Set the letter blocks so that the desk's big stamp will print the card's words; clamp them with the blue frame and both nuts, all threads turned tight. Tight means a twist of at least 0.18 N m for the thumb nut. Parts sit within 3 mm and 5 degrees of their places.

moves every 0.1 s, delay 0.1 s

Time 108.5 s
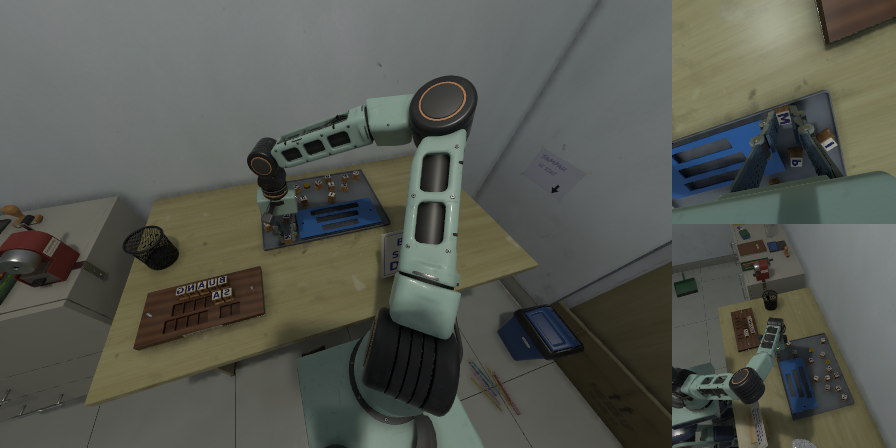C549 R460642358499600500402499482021e540541339

R500482501
R500478500
R497478496500503500500e500492494
R491480490500508499500e494489494
R482486480501516499500e483484492
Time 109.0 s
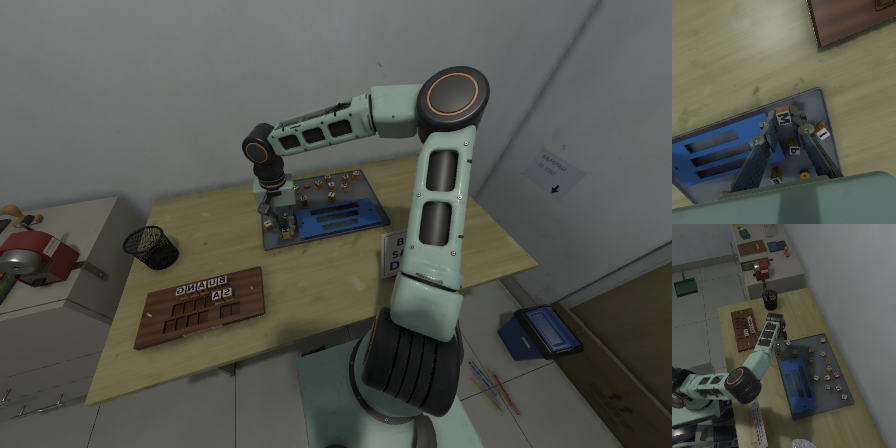C549 R459631358499600500401499485021e540537336

R472492468502526499500e470479489
R466497460503532499500e462478486
R464499458503534499500
R463499458502534500500
R463499458502535501500
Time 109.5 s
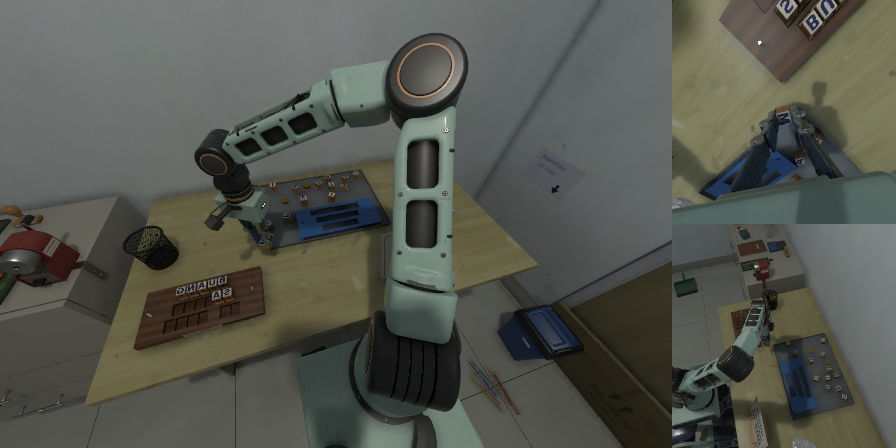C549 R443628339503600504407501536021e520526328

R463500458503535501500
R464500459504534501500e456492481
R463500458504534501500e457496481
R465500459503534501500e458499480
R469501465503530502500e464500482
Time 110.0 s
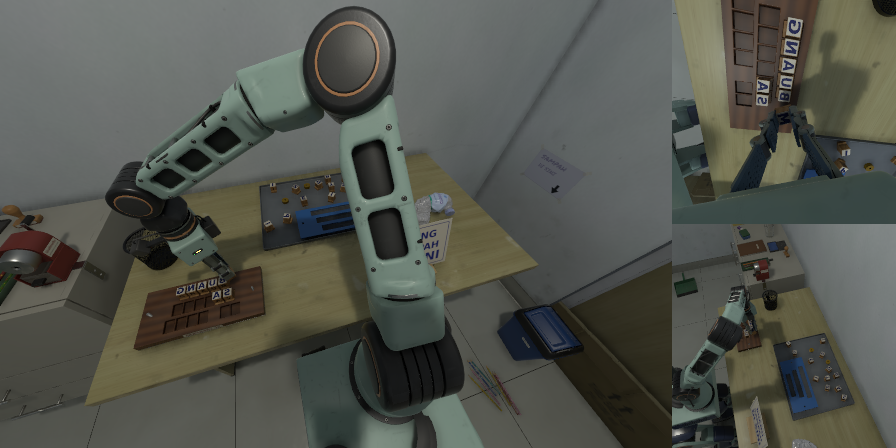C549 R423629317506600508447497585021e496522317

R478502475503521502500
R488502486501512501500
R495501494
R499500499
hold
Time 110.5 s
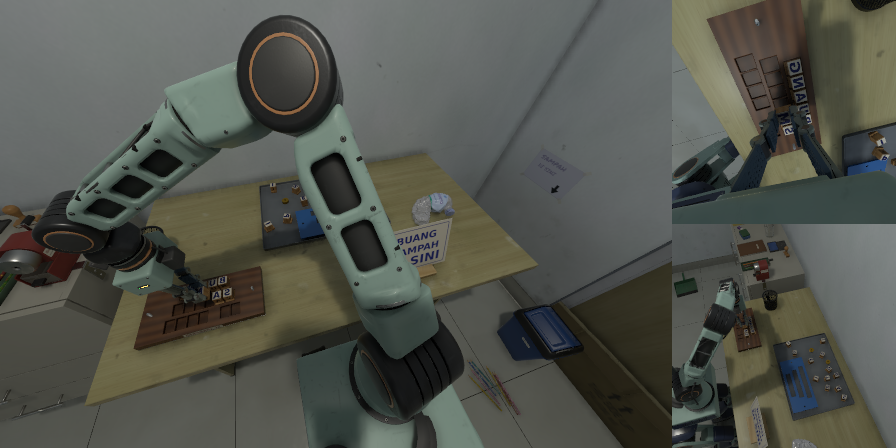C549 R415630307507599509472494596021e488522314

hold
R500508500501500500500
R500515500
R500517500
R500514501
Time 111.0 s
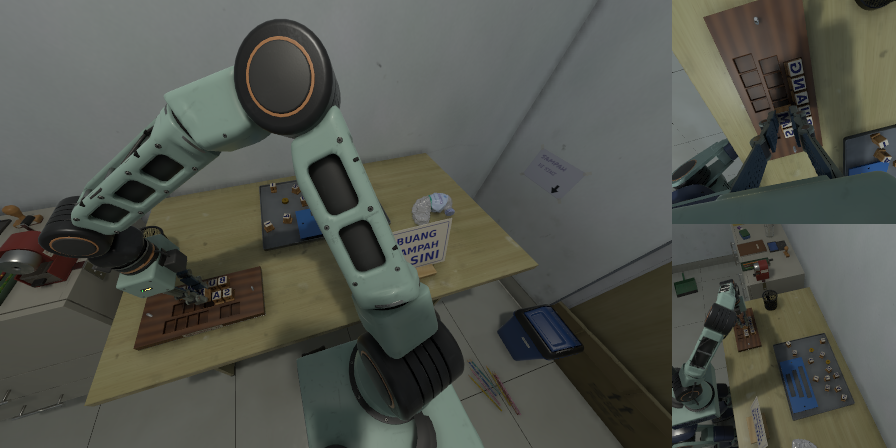C549 R415634307507599509472493596021e486524314

R500509500
R500506499
R499503498
R498502496499501501500
R499502498497501502500
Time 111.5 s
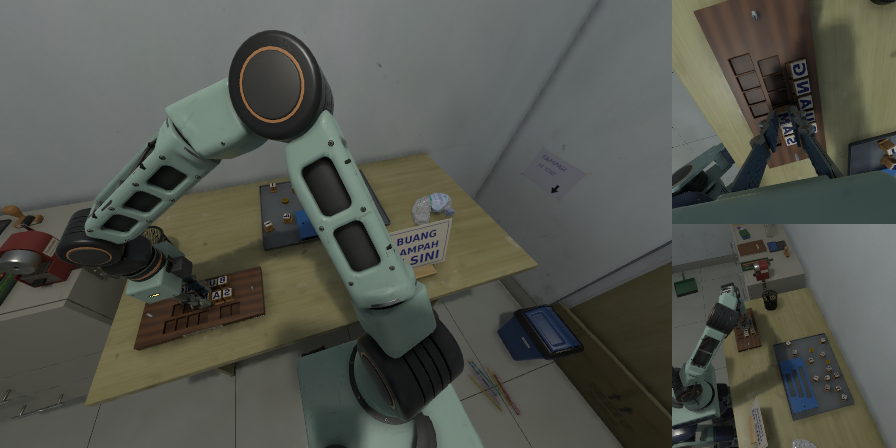C549 R414638307507599509472493596021e485525315

R501503500495500504500
R501505502493500505500
R502505502494500505500
R501503502496500503500
hold
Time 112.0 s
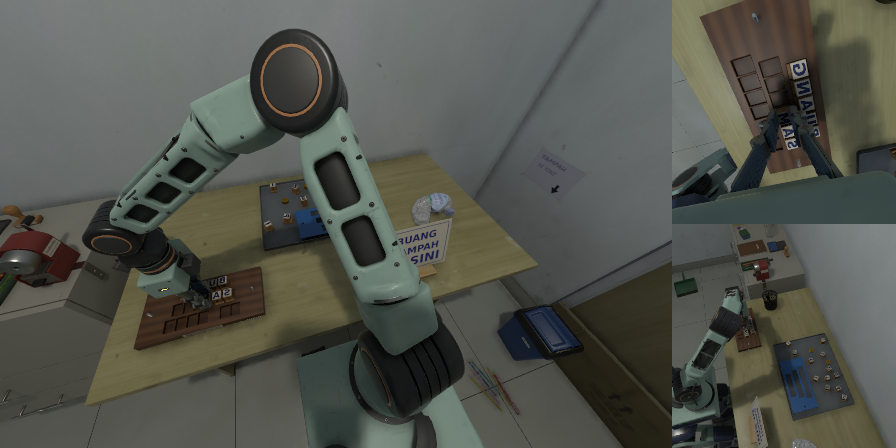C549 R415639307499600500473500596021e491525319

hold
hold
R500500500500500500510
R500500500500500500507
hold
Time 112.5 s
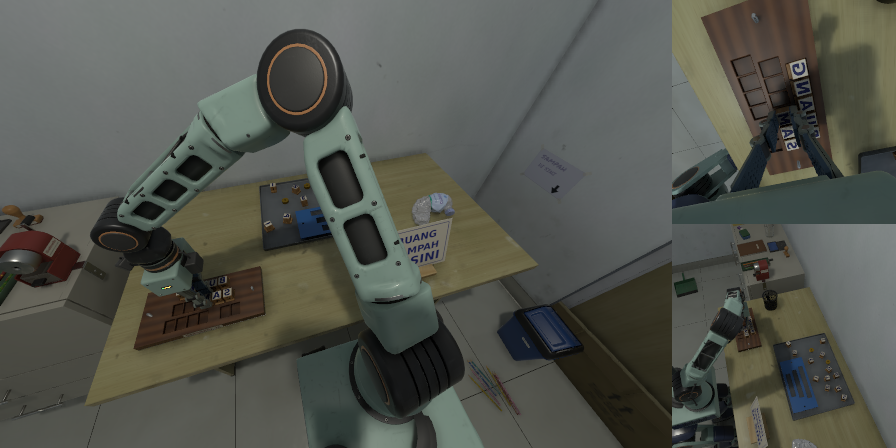C549 R415639307499600500473500596029e491525319

hold
R500499500
R500493500
R501486502500501500500
R505485508500506500500
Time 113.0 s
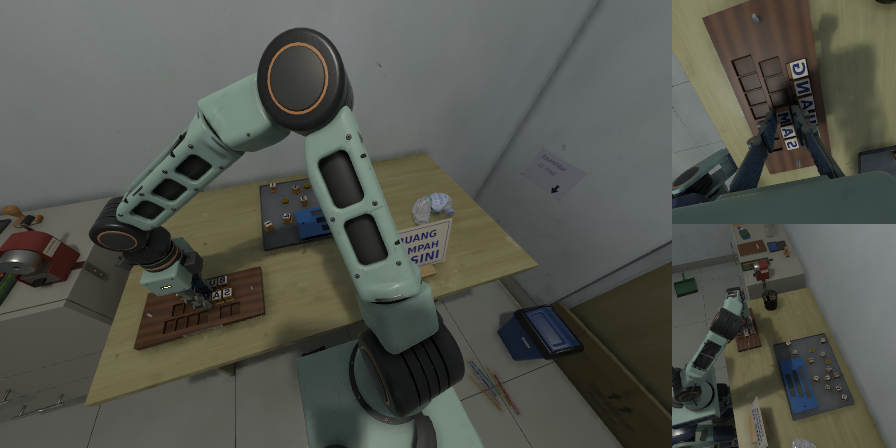C549 R415637308499600500473500596028e492524318

R510488518500513500500e514494499
R518493532500523500500e519493500
R524497544500532500500e522492499
R527499549500537500500
R528500551500538500500
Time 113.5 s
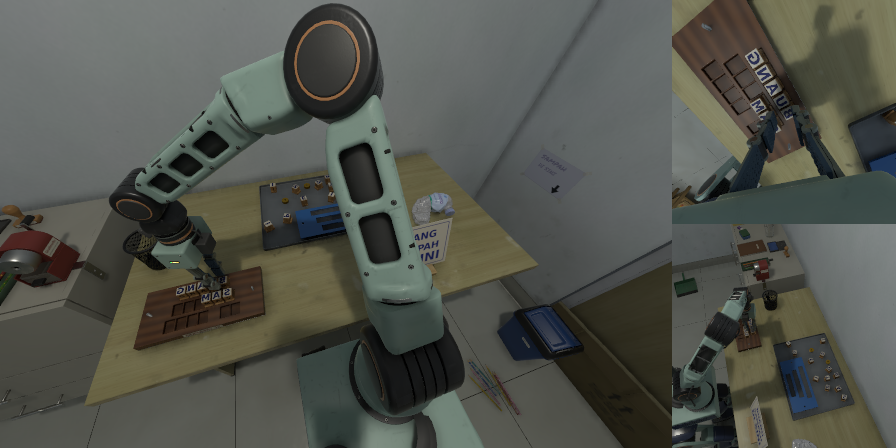C549 R424632323499600500513500599028e502520317

R528500551500538500500
R528500551500538500500
R528499552500538499500
R528500551500538499500e510503507
R528500551500538500500e509504509
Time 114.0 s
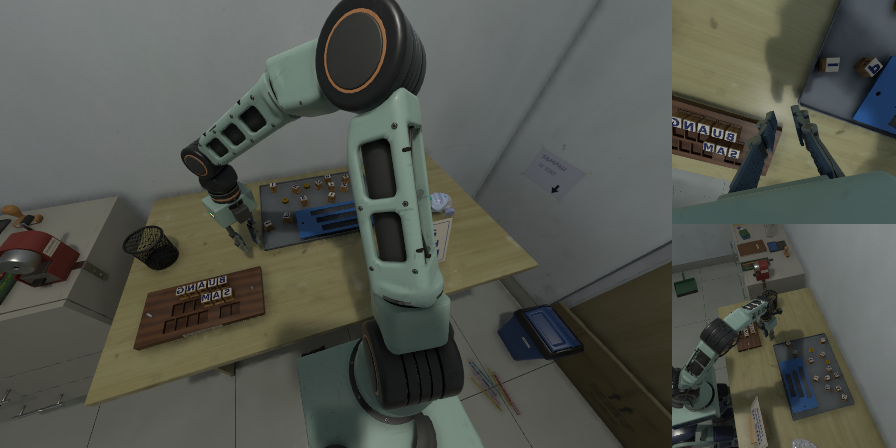C549 R439632351500600499575500566028e509519319

R528500551501538500500e507505509
R528501551501537500500
R526503547500535500500
R520505537500527500500
R513507524501518499500
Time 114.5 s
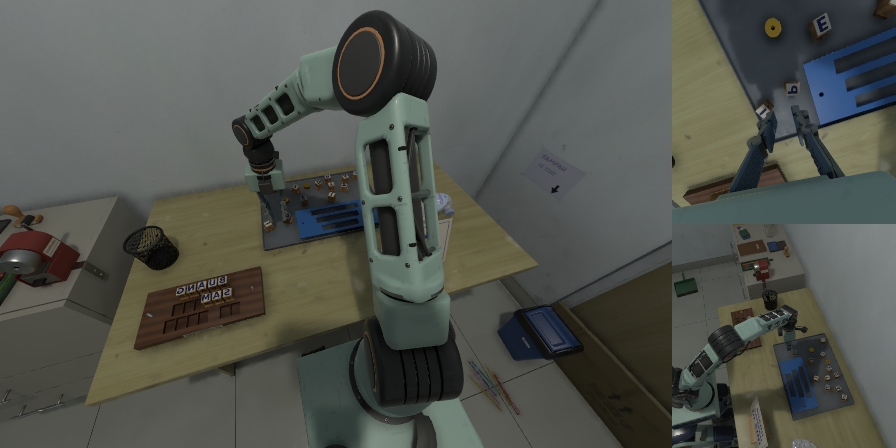C549 R454633377500600499600500503028e512524325

R506505511501509499500
hold
hold
hold
hold
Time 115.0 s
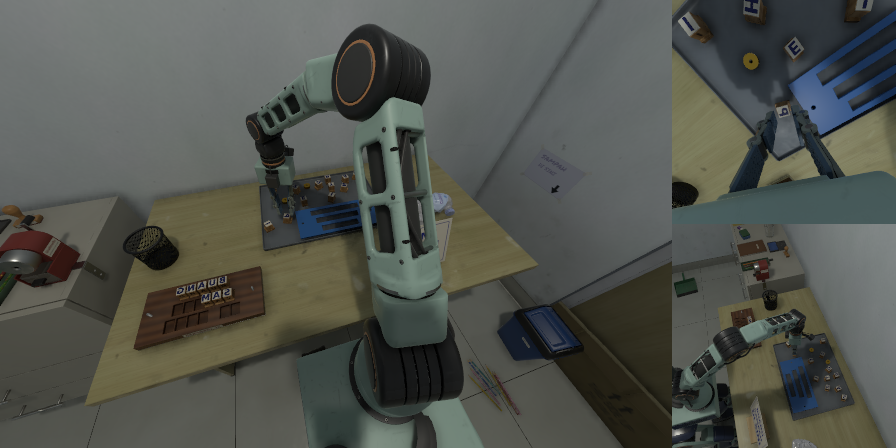C549 R457635382500600500600500492028e511525326

R499507500501499500507
R499513500
R500515500
R500513500
R500509500
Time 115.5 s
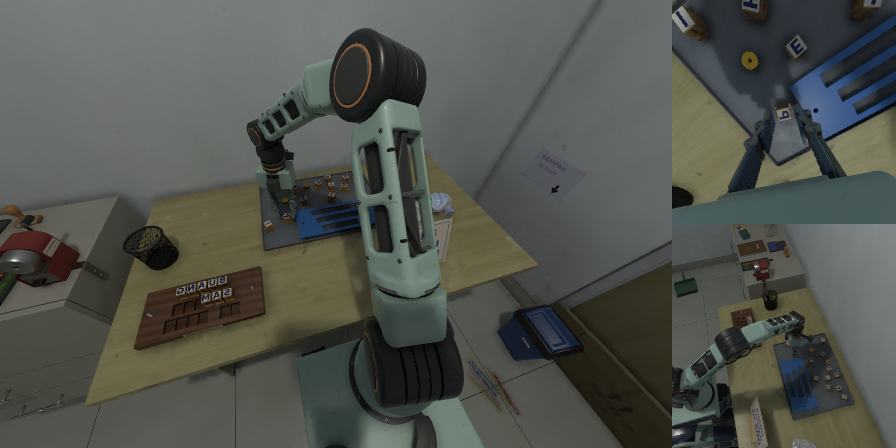C549 R456640382500600500600500492035e510526328

R500505500
R500503500
hold
hold
hold
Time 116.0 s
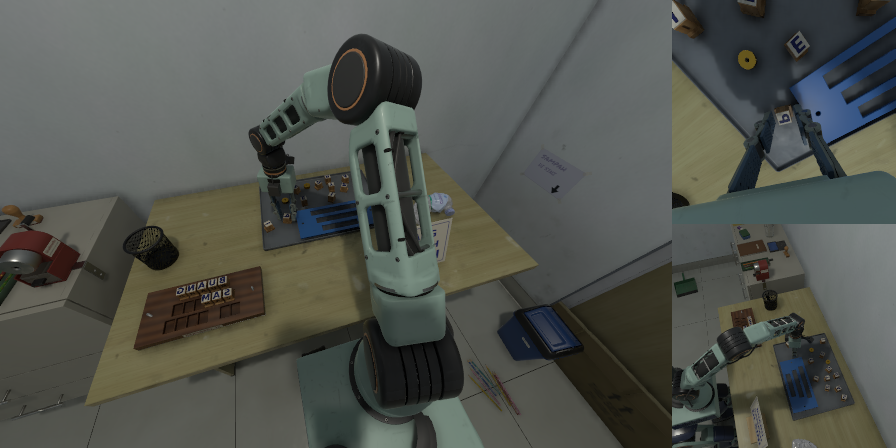C549 R456642382500600500600500493035e510527328

R500499500500500500465
hold
R500500500
hold
hold
hold
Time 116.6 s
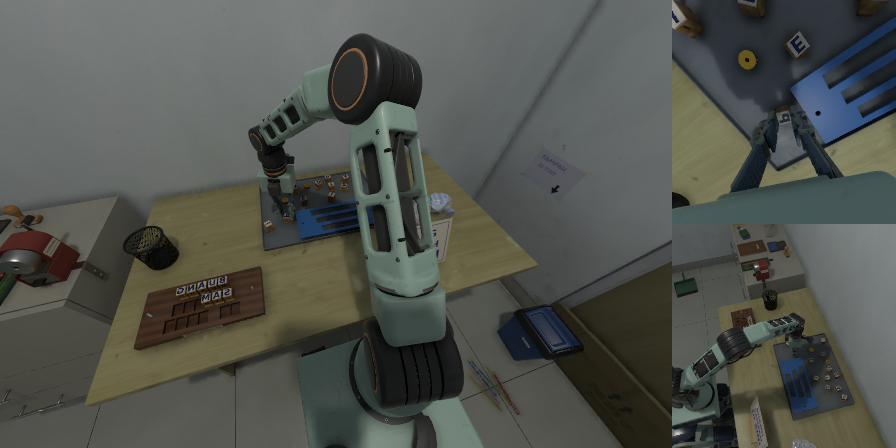C549 R456642382500600500600500493021e510527328

R500497500
R500490500
R500482500
R500477500
R497477495500496500500
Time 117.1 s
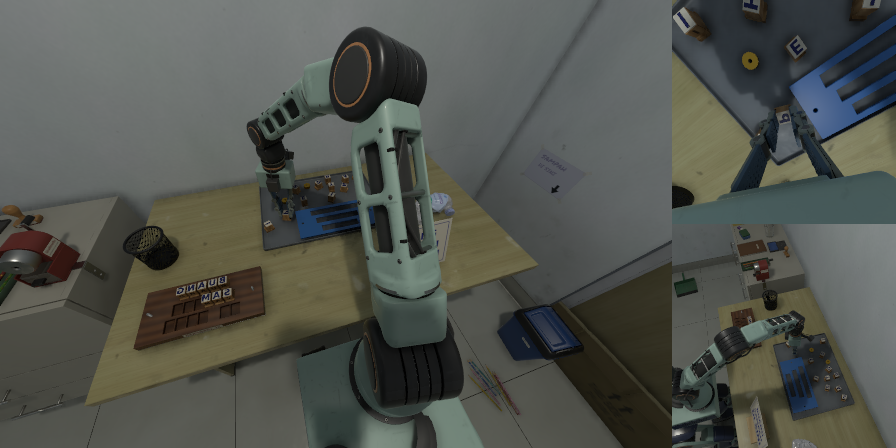C549 R456636382500600501600500492021e511524325

R492480487500491500500
R484486475500482499500e501491489
R475492460501471498500e497491488
R470497451501465498500
R468499447501463498500
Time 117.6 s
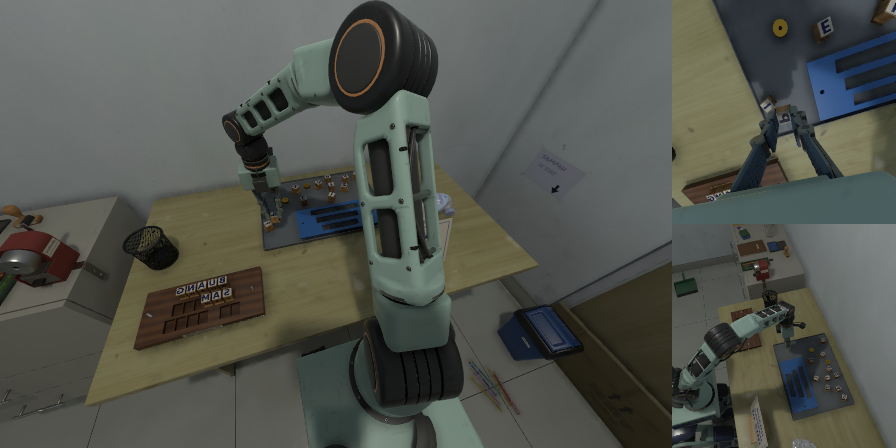C549 R446629366501600502594498533021e510519319

R468500448501462498500
R467500447500462497500
R468500448500462497500
R468501447500462497500e483503498
R468500447500462497500e480506500
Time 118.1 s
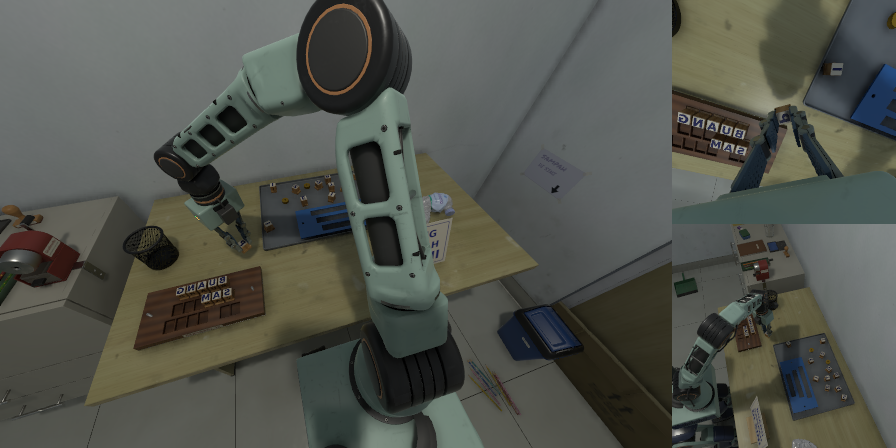C549 R428629337504600506549493587021e501518314

R468500448500463496500e476508500
R468501448499463496500
R468501448499463496500
R473501456499469497500
R480502468499477498500
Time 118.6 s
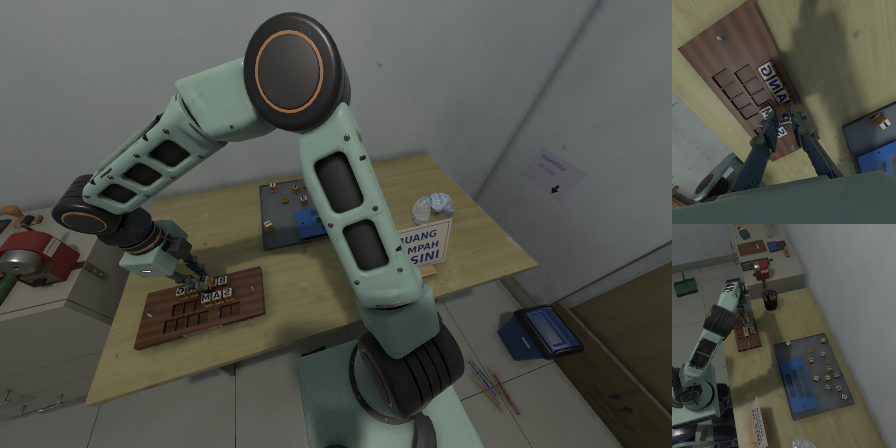C549 R412629310506599509484492598021e487523314

R489502482499487499500
R496501493500495500500
hold
hold
hold
